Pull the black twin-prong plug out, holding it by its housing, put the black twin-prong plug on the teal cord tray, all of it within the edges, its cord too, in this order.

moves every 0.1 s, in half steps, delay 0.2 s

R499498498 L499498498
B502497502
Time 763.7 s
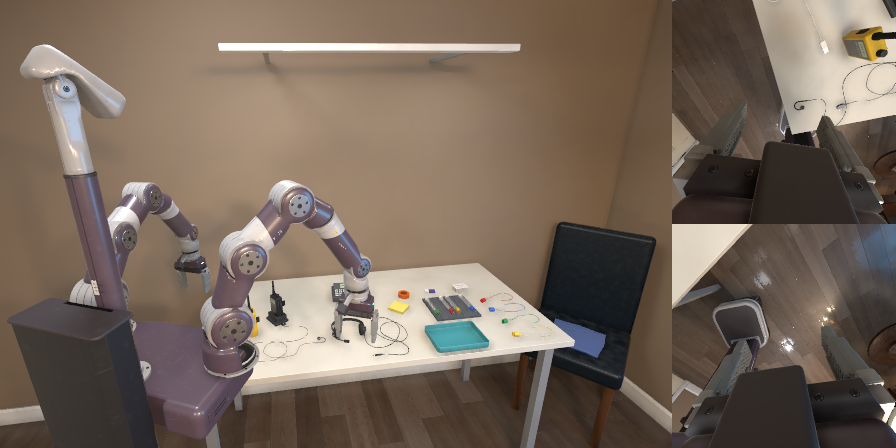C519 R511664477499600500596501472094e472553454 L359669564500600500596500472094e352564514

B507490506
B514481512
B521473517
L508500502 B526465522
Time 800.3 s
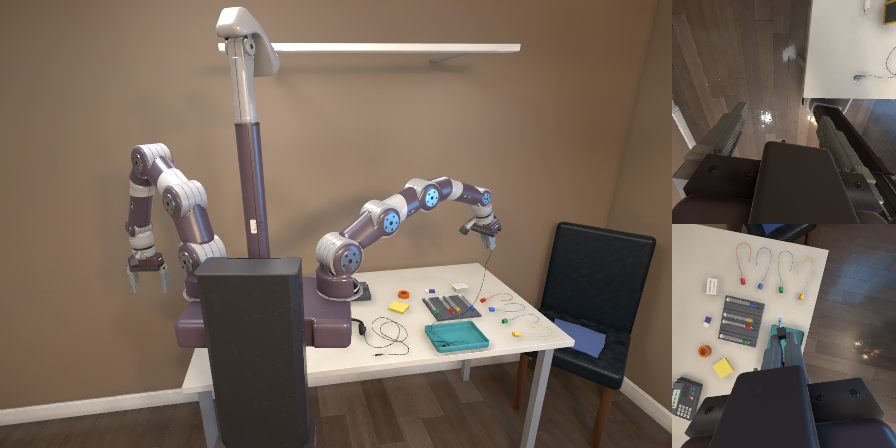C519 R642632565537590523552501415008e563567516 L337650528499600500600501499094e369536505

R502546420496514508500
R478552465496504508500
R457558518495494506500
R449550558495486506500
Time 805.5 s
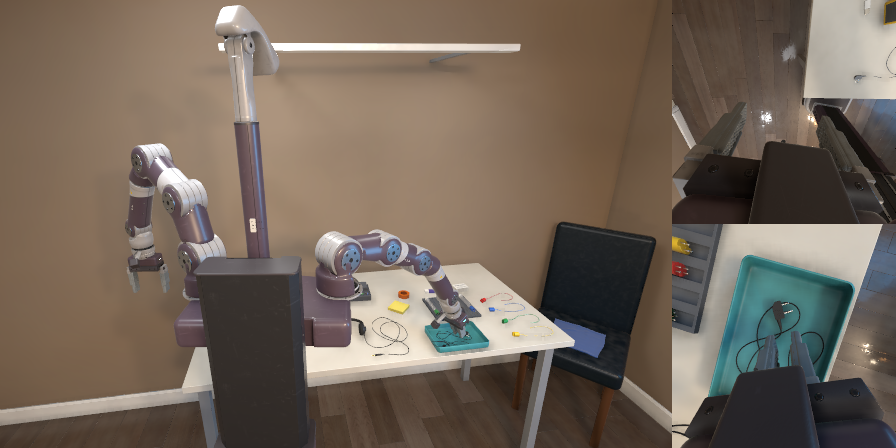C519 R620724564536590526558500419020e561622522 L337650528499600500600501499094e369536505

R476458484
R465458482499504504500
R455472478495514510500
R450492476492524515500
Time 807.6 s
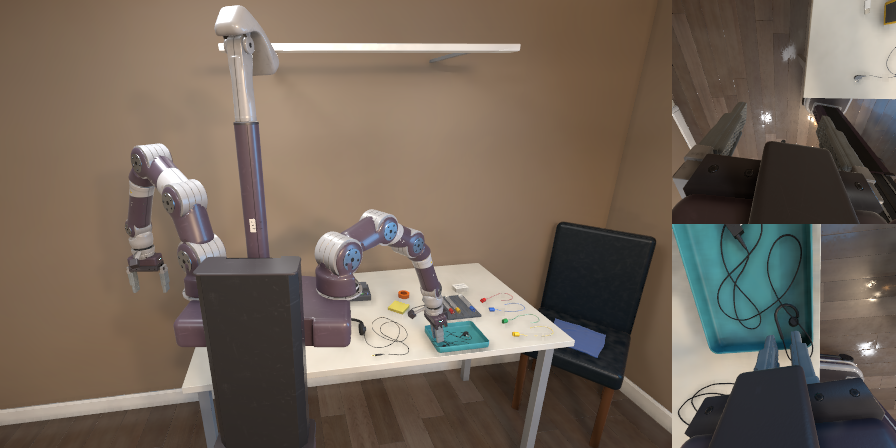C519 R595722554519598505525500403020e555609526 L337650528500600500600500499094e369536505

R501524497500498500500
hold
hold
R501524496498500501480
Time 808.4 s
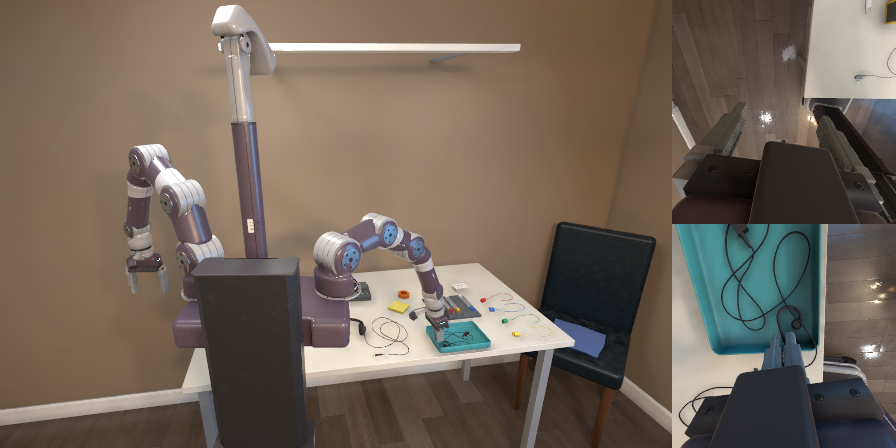C519 R597724555519598508527502404000e556611526 L336651527500600500600500499094e369536505

R513518502
R528500514499500498500
R535494518
R538496519
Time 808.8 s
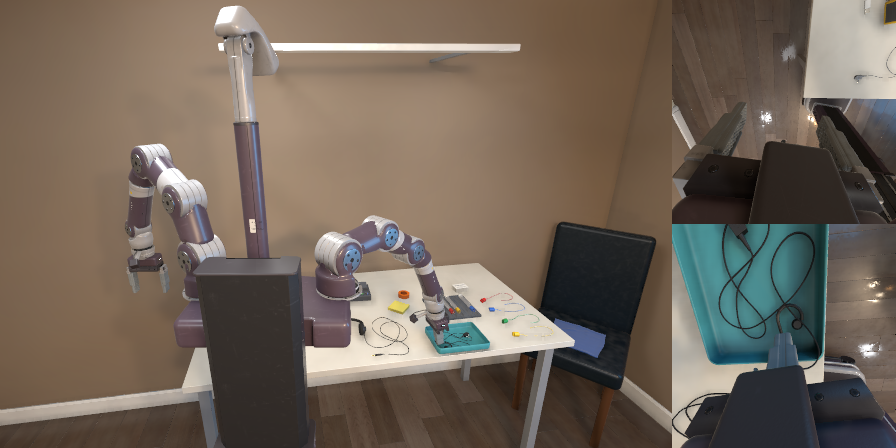C519 R597727555519598506526501404000e556614525 L337651528500600500600500499094e369536505

R535498518
R525500511
R512500505
R504498501
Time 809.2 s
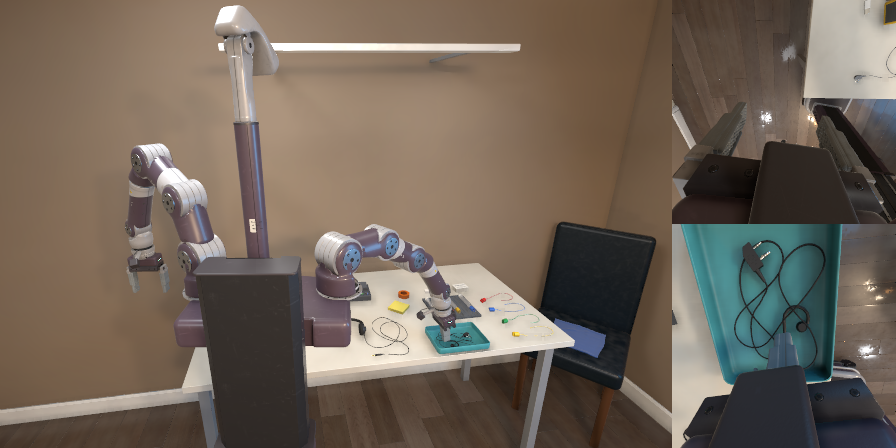C519 R605727559519598505526500404000e557622525 L337650528500600500600500499094e369536505

hold
hold
hold
hold
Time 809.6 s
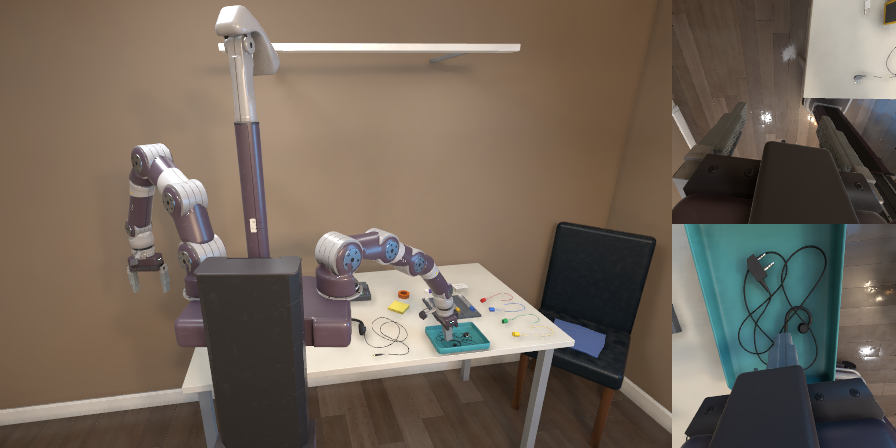C519 R607727560519598506526500404000e557624525 L337650528499600500600501499094e369536505

hold
R497498497
hold
hold
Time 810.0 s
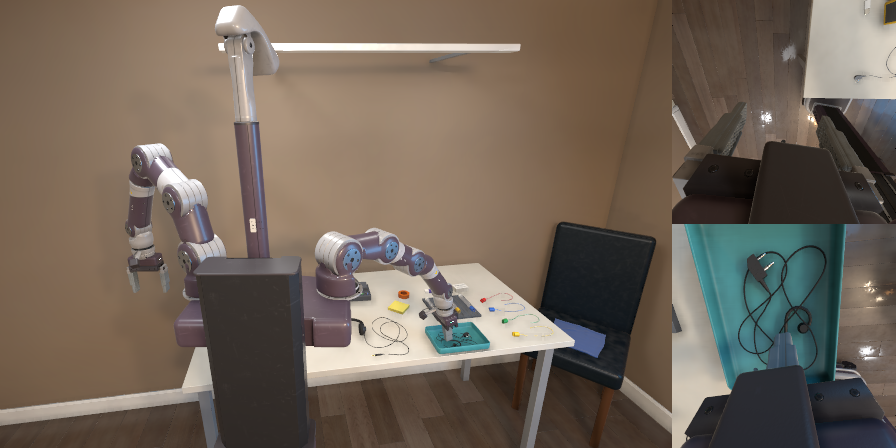C519 R607727560519598506526500404000e557624525 L337650528499600500600501499094e369536505

R499498498500500500522
hold
hold
hold
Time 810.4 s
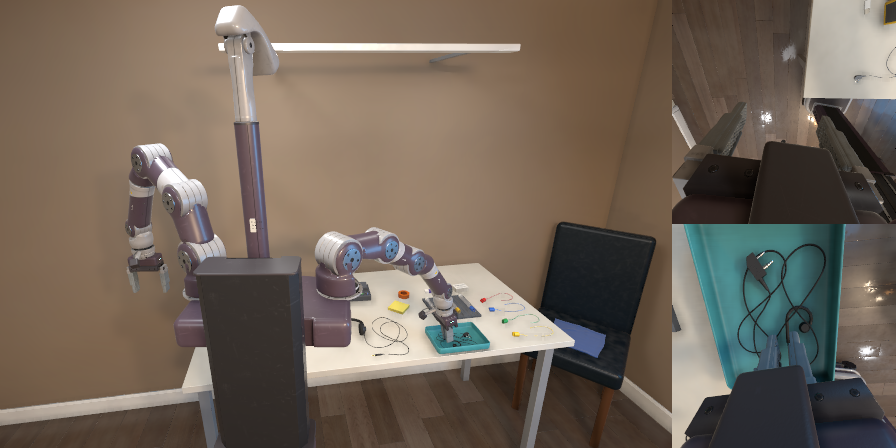C519 R607727560519598506526500404022e557623525 L337650528499600500600501499094e369536505

hold
R499488498
R499474498
R499454498
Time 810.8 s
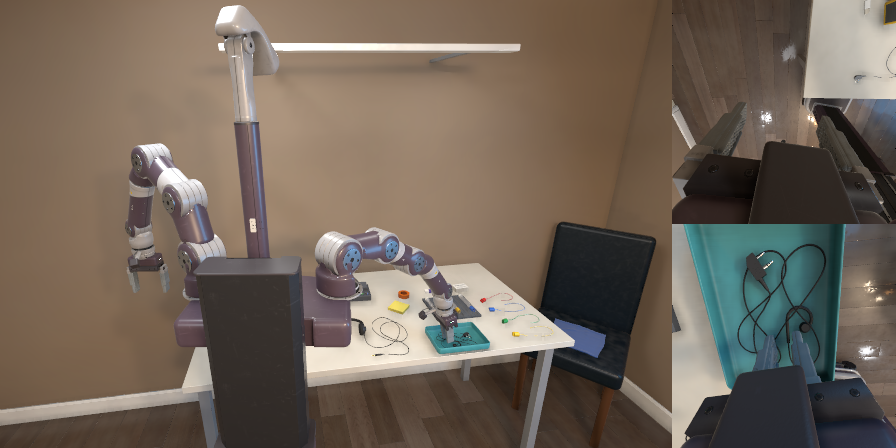C519 R607727560519598506526500404022e557623525 L337650528499600500600501499094e369536505

R497436499
R495420497
R490408495
R486402494
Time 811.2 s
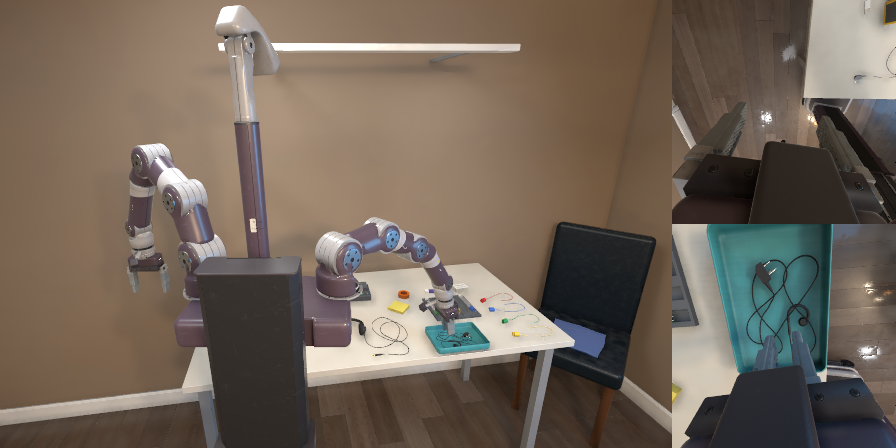C519 R607716560520598506526501404022e558612526 L337650528499600500600501499094e369536505

R481402493
R481406492
R483412493
R486426494
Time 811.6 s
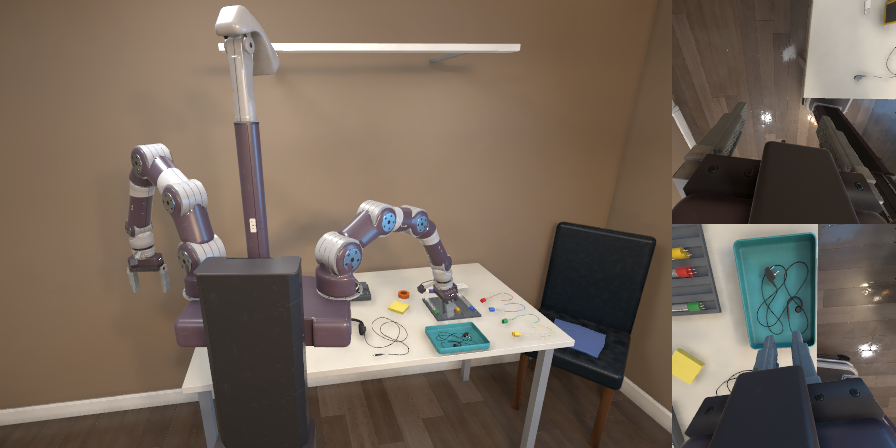C519 R604695559520598506526501404022e557590526 L337650528499600500600501499094e369536505

R488444495
R492466496
R497486497
hold
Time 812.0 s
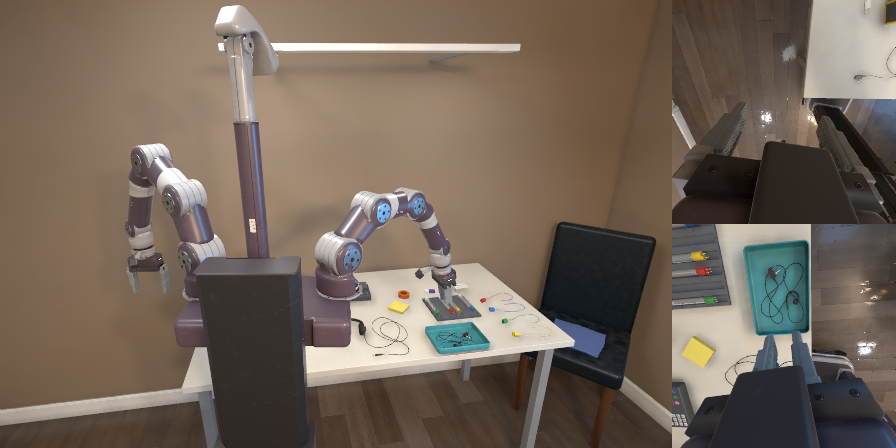C519 R601681558520598506526501404022e554575524 L337650528499600500600501499094e369536505

hold
hold
hold
hold
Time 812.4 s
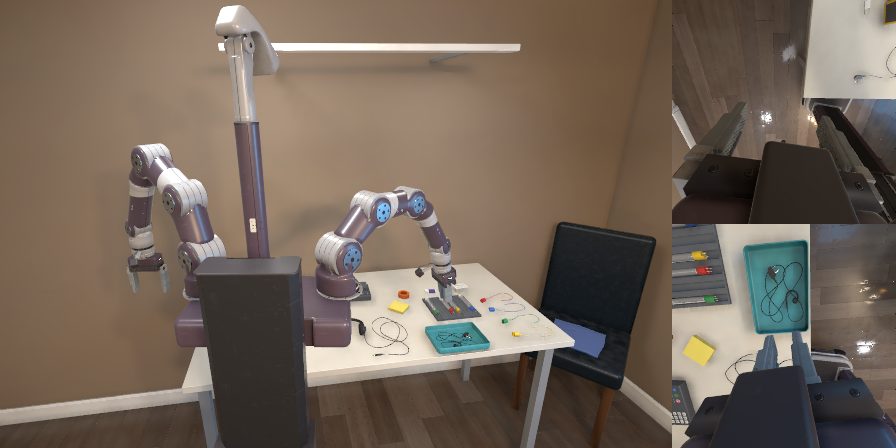C519 R601681558519598506526500404022e553574524 L337650528499600500600501499094e369536505

hold
hold
hold
hold
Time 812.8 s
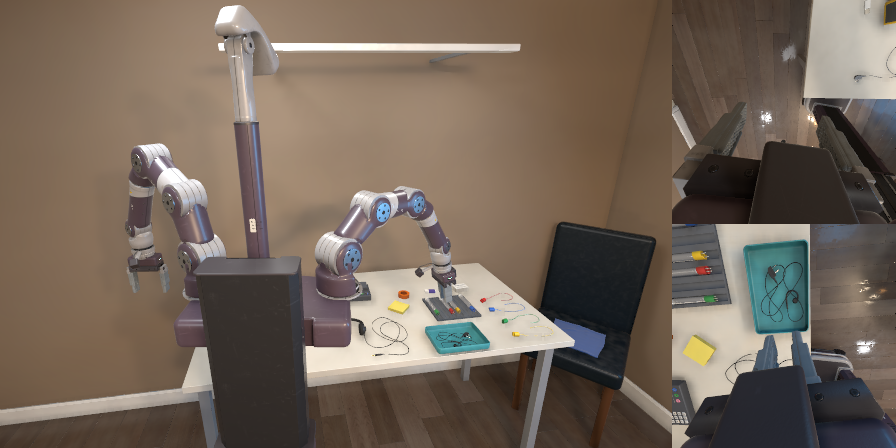C519 R601681558519598506526500404022e554574524 L337650528499600500600501499094e369536505

hold
hold
hold
hold
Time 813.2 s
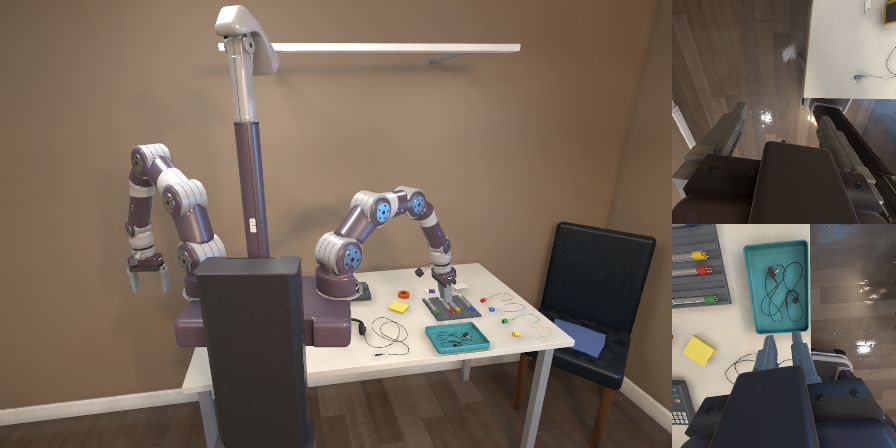C519 R601681558519598506526500404022e554574524 L337650528499600500600501499094e369536505

done
